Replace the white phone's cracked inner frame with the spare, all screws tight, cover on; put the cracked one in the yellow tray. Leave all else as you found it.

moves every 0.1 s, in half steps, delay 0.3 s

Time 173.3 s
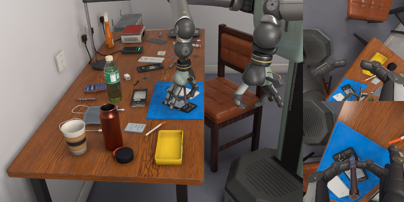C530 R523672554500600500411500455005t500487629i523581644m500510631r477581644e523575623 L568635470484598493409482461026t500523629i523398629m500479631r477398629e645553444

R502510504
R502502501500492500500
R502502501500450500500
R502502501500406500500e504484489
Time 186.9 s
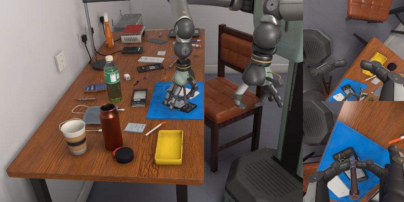C530 R523672555500600500411500455005t500487629i523581644m500510630r477581644e523574623 L568635470484598493409483461026t500523629i523398629m500479631r477398629e645553444

hold
hold
hold
hold
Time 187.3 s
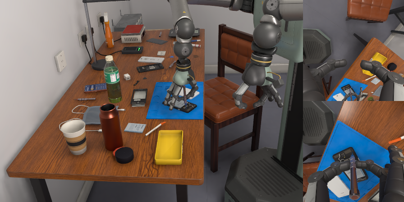C530 R523672555500600500411500455005t500487629i523581644m500510630r477581644e523574623 L568635470484598493409483461026t500523629i523398629m500479631r477398629e645553444

hold
hold
hold
hold
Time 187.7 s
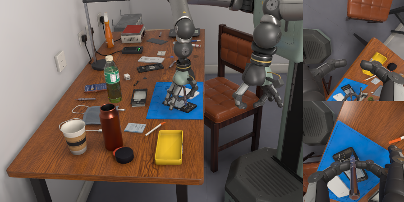C530 R523672555500600500411500455005t500487629i523581644m500510630r477581644e523574623 L568635470484598493409482461026t500523629i523398629m500479631r477398629e645553444

hold
hold
hold
hold
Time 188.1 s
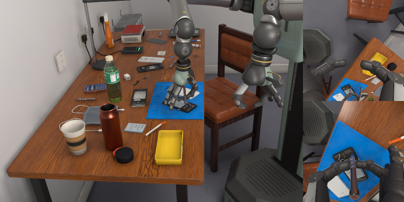C530 R523672555500600500411500455005t500487629i523581644m500510630r477581644e523574623 L568635470484598493409482461026t500523629i523398629m500479631r477398629e645553444

hold
hold
hold
hold
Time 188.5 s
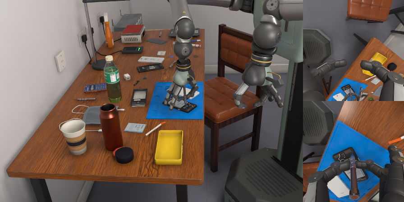C530 R523672555500600500411500455005t500487629i523581644m500510630r477581644e523574623 L568635470484598493409483461026t500523629i523398629m500479631r477398629e645553444

hold
hold
hold
hold
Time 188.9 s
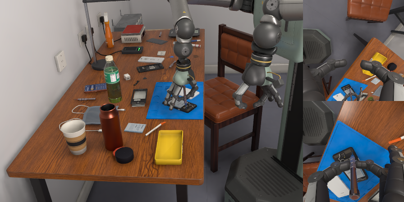C530 R523672555500600500411500455005t500487629i523581644m500510630r477581644e523574623 L568635470484598493409483461026t500523629i523398629m500479631r477398629e645553444

hold
hold
hold
hold
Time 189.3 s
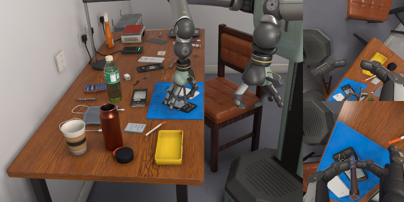C530 R523672555500600500411500455005t500487629i523581644m500510630r477581644e523574623 L568635470484598493409483461026t500523629i523398629m500479631r477398629e645553444

hold
hold
R518492478499464502500
R531488456499428502500
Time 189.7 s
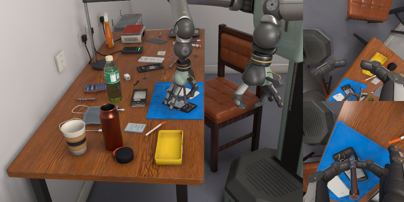C530 R523672555500600500411500455005t500487629i523581644m500510630r477581644e523574623 L568635470484598493409483461026t500523629i523398629m500479631r477398629e645553444

R531494451502416501500e513480443
R526506460502416501500e514488445
R523512465500416500500e512492456
R521514473498422499500e511496462
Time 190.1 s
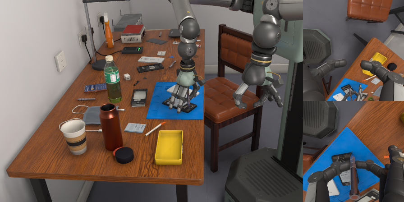C530 R528671546499600501444500417005t500487629i523581644m500510630r477581644e524572615 L568635470484598493409483461026t500523629i523398629m500479631r477398629e645553444

R512508484498450499500
hold
R501498503500498500500
hold
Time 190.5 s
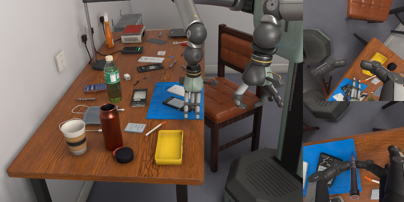C530 R531673540499600500486500401005t500487629i523581644m500510630r477581644e526570607 L568635470484598493409482461026t500523629i523398629m500479631r477398629e645553444

hold
R502498501
hold
hold
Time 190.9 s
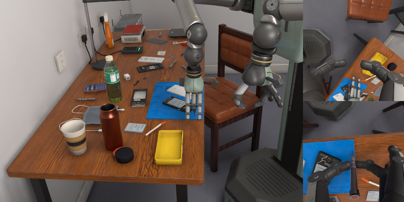C530 R531673541499600500486500401005t500487629i523581644m500510630r477581644e526570607 L568635470484598493409483461026t500523629i523398629m500479631r477398629e645553444

R498502503
R495504504
R493504503
R493504503
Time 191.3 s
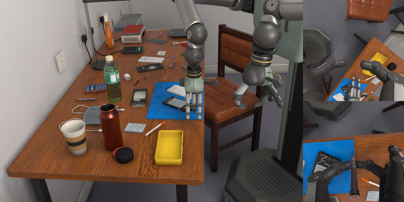C530 R531674540499600500486500401005t500487629i523581644m500510630r477581644e526570607 L568635470484598493409482461026t500523629i523398629m500479631r477398629e645553444

R495504504
R495502504
R493500503
R495500501
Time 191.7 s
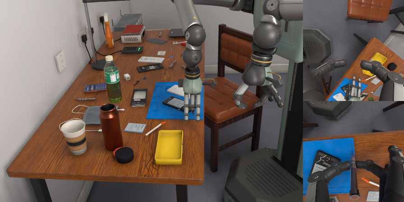C530 R529675541499600500486500401005t500487629i523581644m500510630r477581644e526571607 L568635470484598493409483461026t500523629i523398629m500479631r477398629e645553444

R497500501
R499500497
R499498497
R499498497
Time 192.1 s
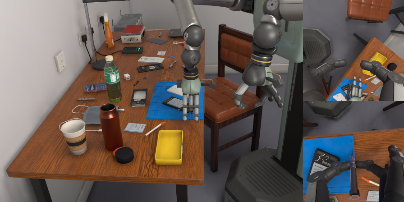C530 R528675541499600500486500401005t500487629i523581644m500510630r477581644e526571607 L568635470484598493409483461026t500523629i523398629m500479631r477398629e645553444

R499496497
R499496497
R498492499
R499488502
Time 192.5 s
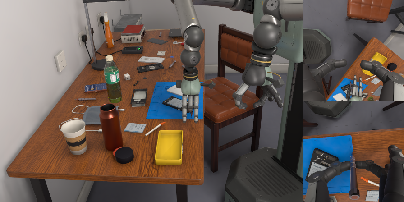C530 R528675540499600500486500401005t500487629i523581644m500510630r477581644e526572606 L568635470484598493409482461026t500523629i523398629m500479631r477398629e645553444

R497486512
R497486521
R497490517
hold
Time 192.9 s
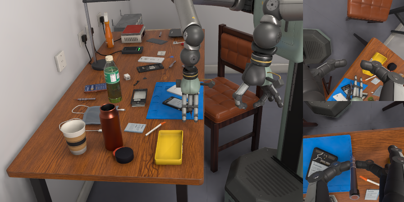C530 R527673540499600500486500401005t500487629i523581644m500510630r477581644e526571607 L568635470484598493409483461026t500523629i523398629m500479631r477398629e645553444

hold
hold
hold
hold
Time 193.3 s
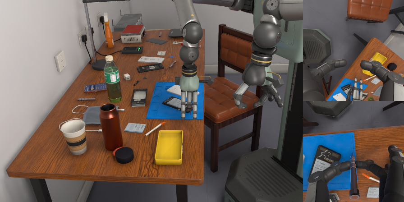C530 R527672542499600500486500401005t500487629i523581644m500510630r477581644e526570609 L568635470484598493409482461026t500523629i523398629m500479631r477398629e645553444

R476486541500540500500
R451478578500580500500e485498577
R449488586497596501500e485506584
R458504575500596500500e488520567
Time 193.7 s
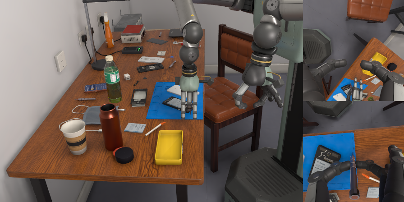C530 R523670547499600501466500406005t500487629i523581644m500510630r477581644e525570612 L568635470484598493409483461026t500523629i523398629m500479631r477398629e645553444

R471512553500596500500e491526546
R482512531500590500500e494524529
R494506515500556500500
hold
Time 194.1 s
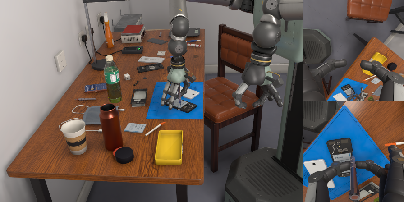C530 R515671560499600500417500444005t500487629i523581644m500510630r477581644e523573628 L568635470484598493409482462026t500523629i523398629m500479631r477398629e645553444

hold
hold
R501508503
R501516503
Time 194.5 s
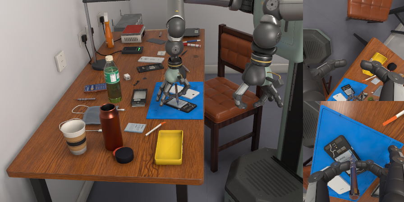C530 R514672562500600500406500466005t500487629i523581644m500510630r477581644e522575630 L568635470484598493409482461026t500523629i523398629m500479631r477398629e645553444

R502512504
R502504501500492500500t500521484m500467467
R502504501500452500500
R503504499500406500500
